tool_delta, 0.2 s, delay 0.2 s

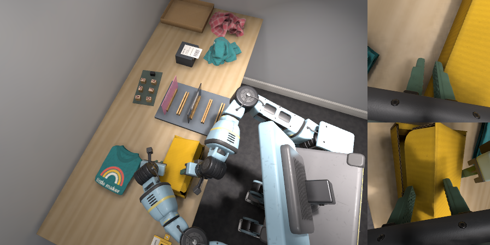R -34 991 177, -49 87 6, -86 -49 11, 46. L -182 1068 243, 9 90 42, 98 -1 -21, 15. Base. Camera 1126, -5 92 39, 100 5 0

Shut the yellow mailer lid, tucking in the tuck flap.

R497499517499500500499 L501502502499500500501 B500500500
